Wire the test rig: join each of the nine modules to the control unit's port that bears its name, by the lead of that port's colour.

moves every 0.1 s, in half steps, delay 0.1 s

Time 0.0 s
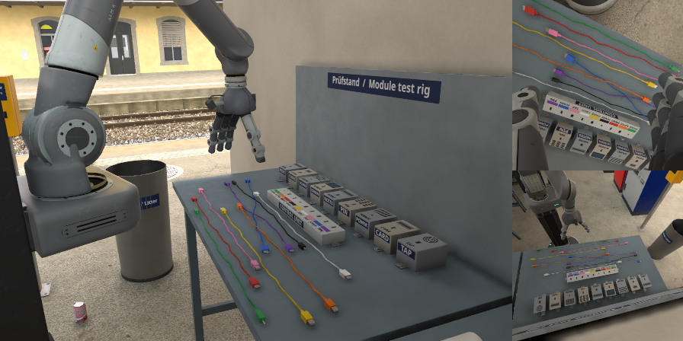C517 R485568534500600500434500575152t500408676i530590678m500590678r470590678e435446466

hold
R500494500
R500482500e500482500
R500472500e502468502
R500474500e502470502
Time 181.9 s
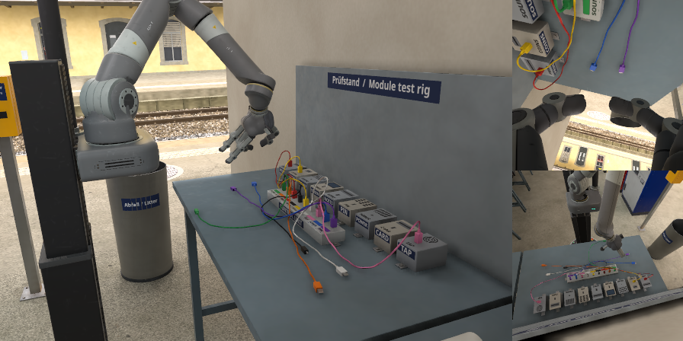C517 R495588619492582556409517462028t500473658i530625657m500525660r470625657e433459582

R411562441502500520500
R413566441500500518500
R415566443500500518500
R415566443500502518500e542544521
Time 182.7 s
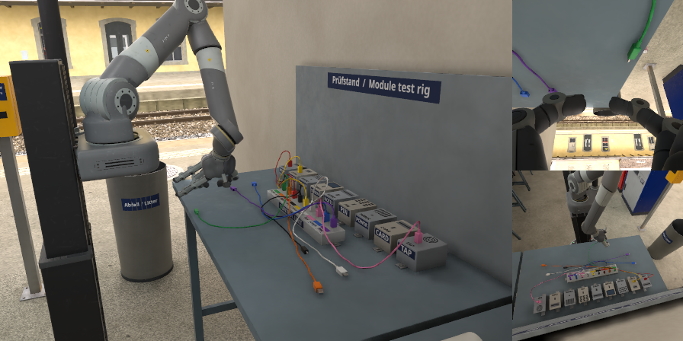C517 R456617594473577558407494465028t500473658i530625657m500525660r470625657e448472587

R441546461
R458532473
R478516486
hold
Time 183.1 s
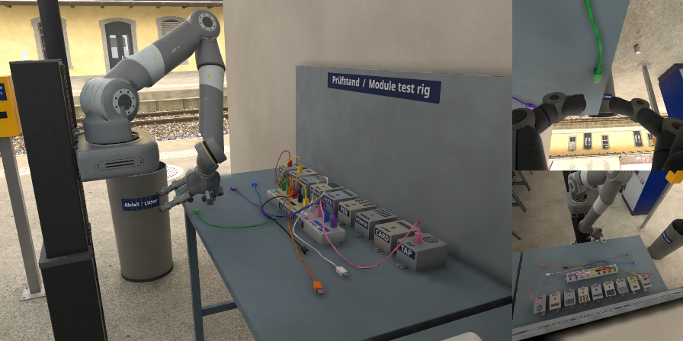C517 R444625587472576558407492465028t500473658i530625657m500525660r470625657e456484590

hold
hold
R498524510t500502500i500499500m500497499
R494546520t500508497i500496504m500486494r500497502
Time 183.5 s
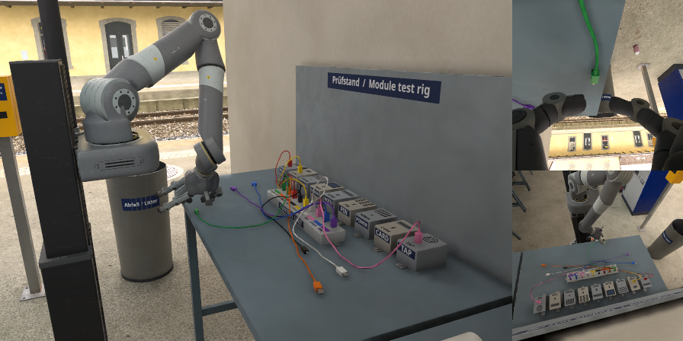C517 R444626586472576558407492465028t500473658i530625657m500525660r470625657e457485590

R494546518500502500500t500503499i500499500m500495498r500499500
R498536508t500510496i500495504m500486494r500498502e508538516
R500526500t500498502i500501499m500506504r500503498
R500518500t500498502i500503497m500506504
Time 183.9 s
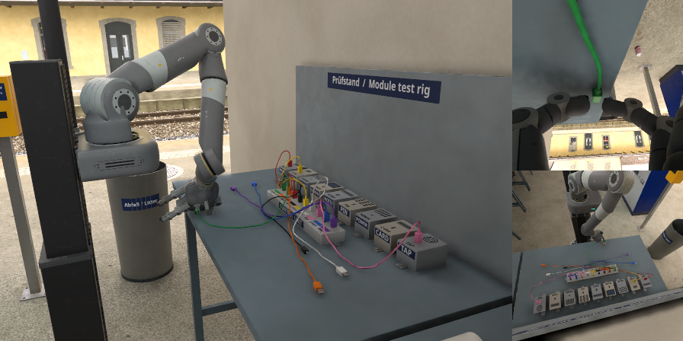C517 R442636589472576558407492465010t500480655i530618663m500513655r470623658e459494594

R500514500i500504497
R500512498i500505496
Rt500497502
R500510498t500496503i500505495
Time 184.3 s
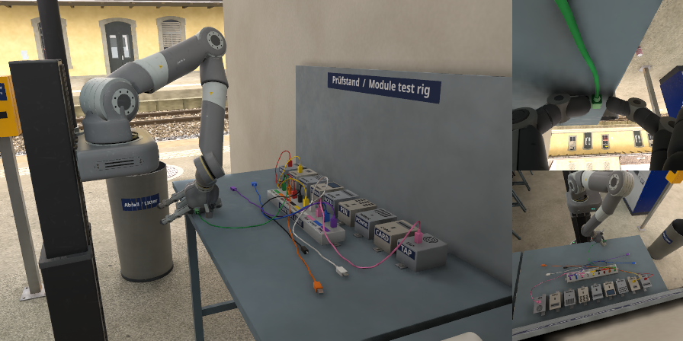C517 R443638590472576559407493465019t500479655i530621660m500521660r470624658e460497595

Rt500495504
hold
Rt500500504i500501499m500496500
Rt500502503m500495500
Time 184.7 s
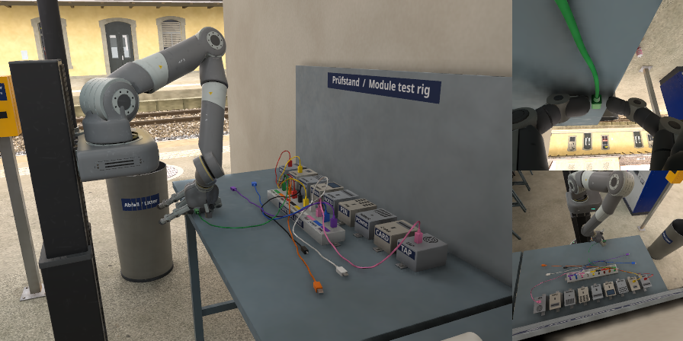C517 R442638590473576559407494465019t500478655i530624657m500521660r470624658e460497595

Rt500503503m500495500
Rm500495500
Rm500495500
Rt500498502m500499500
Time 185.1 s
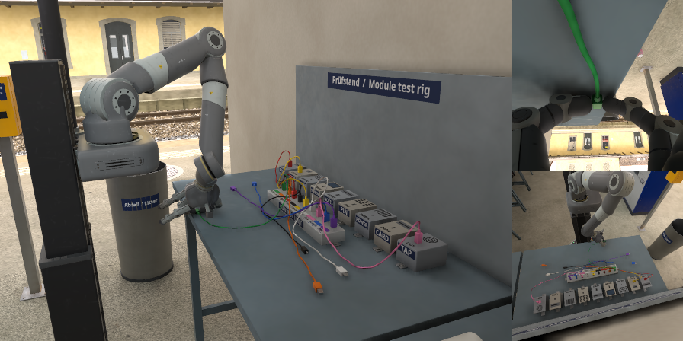C517 R443637590473576559407494465011t500481656i530625657m500516660r470624658e460497595

Rt500504498i500497503m500488493r500499501
Rt500512494i500494505m500476484r500496504
R496508496t500519490i500493506m500469476r500492507
R496494496t500518491i500492506m500471478r500491507
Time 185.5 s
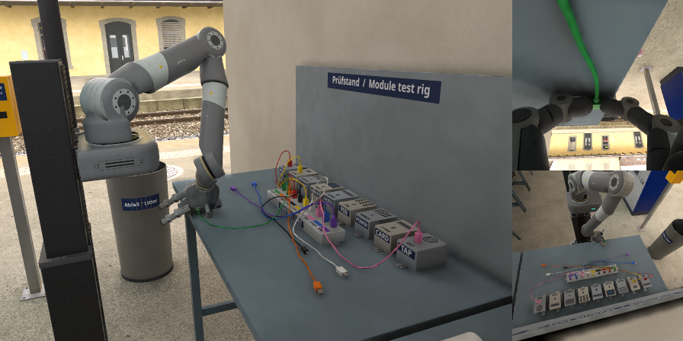C517 R443638590473576559407494465007t500482655i530623659m500512659r470623659e460497595

R496478498t500519491i500492506m500469478r500492506
R498454500t500518491i500492506m500470479r500492506
R500442500t500514493i500492505m500474483r500492505
R500460500t500511495i500492505m500478486r500492505
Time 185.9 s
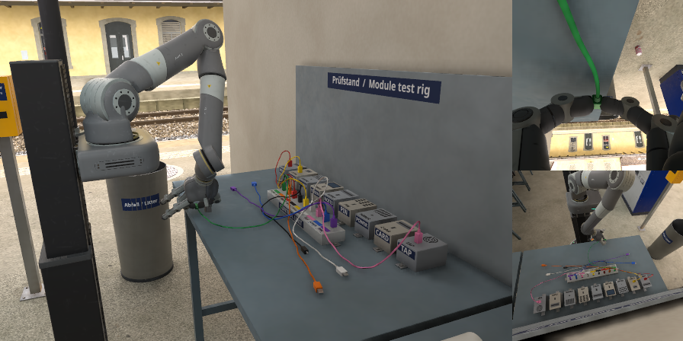C517 R442633589472576558406493465006t500483656i530613666m500513660r470613667e458491593

Rt500509496i500492505m500481488r500493504
Ri500492505r500492504
Rt500507496i500492505m500484490
Ri500492504r500495503
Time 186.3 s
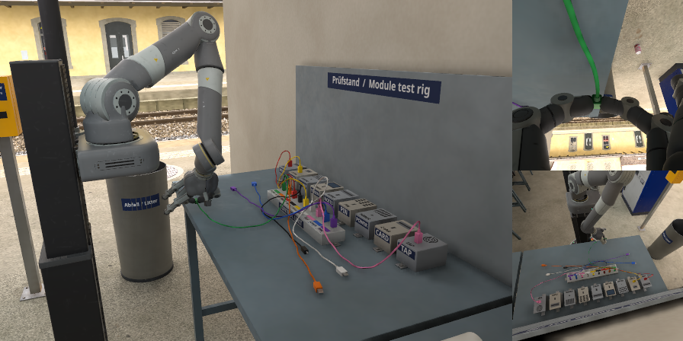C517 R442628589472576558406492465007t500483656i530604672m500513660r470603673e455486592

R502496500r500496502
R516484506
R530470512i500497501m500485491r500499500
R544452519r500499500e470448484
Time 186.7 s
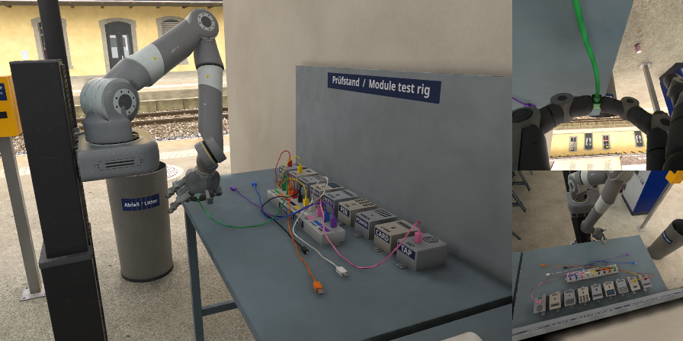C517 R445625590472576558406492466007t500483656i530596676m500513660r470597676e455484591

R552438521
R538438517t500509496m500483490r500498501
R518448508t500511494i500501500m500480487
R506470504i500499500r500498501
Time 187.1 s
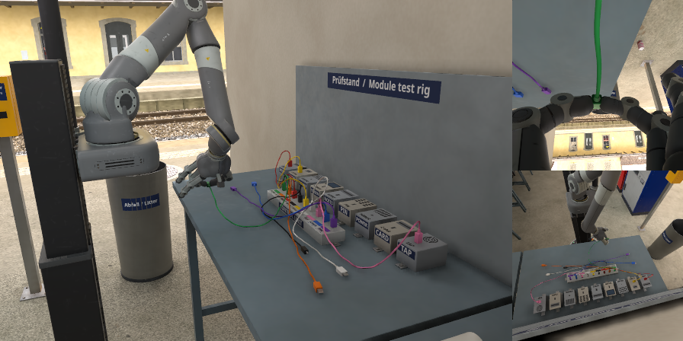C517 R454612594472576558407492465007t500483656i530594677m500513660r470595676e448471586

R502490502t500508497m500485491r500498501
hold
Ri500501500r500499500
Rt500508496r500500499
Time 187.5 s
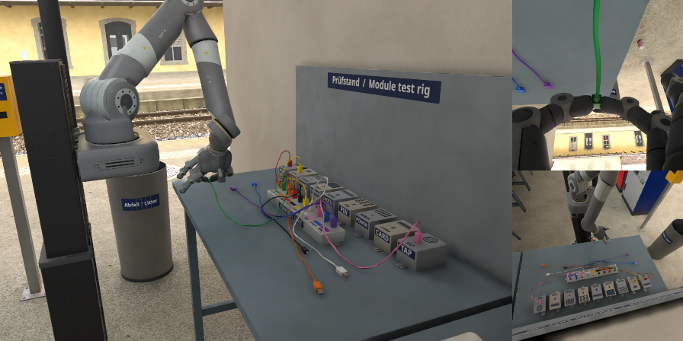C517 R454610594472576558407492465007t500482656i530593677m500513660r470594677e445467584

hold
B504500500
B515500500
B531500500
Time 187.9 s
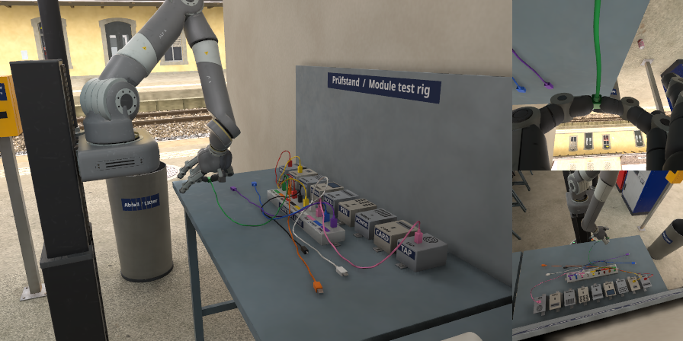C517 R455610595472576558406492465007t500482656i530594677m500513660r470594676e446467584

B544500501
B551500501
B551500500
B546500500
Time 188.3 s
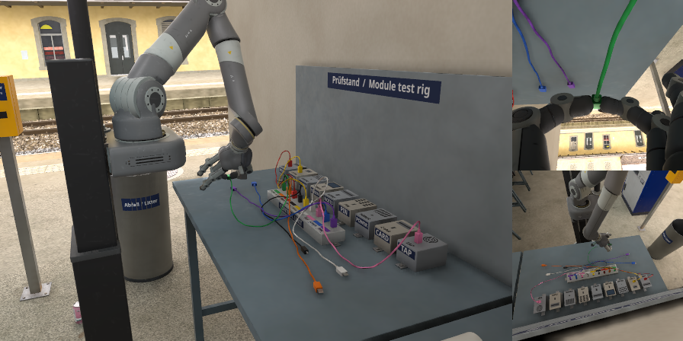C517 R471610601472576558407492465007t500482656i530594677m500513660r470594676e462467591

B535500501
B520500501
hold
hold
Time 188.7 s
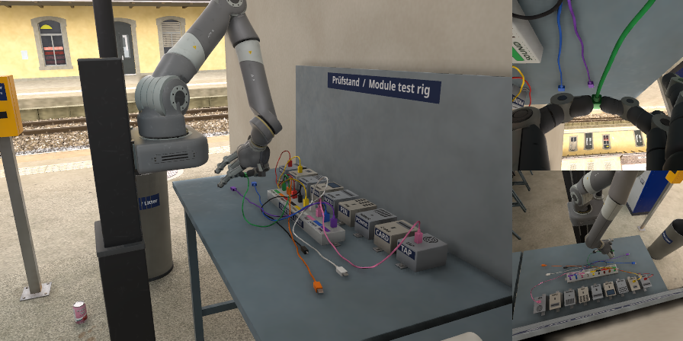C517 R486610608471576558407492465007t500482656i530594677m500513660r470594676e477467597

hold
hold
hold
hold
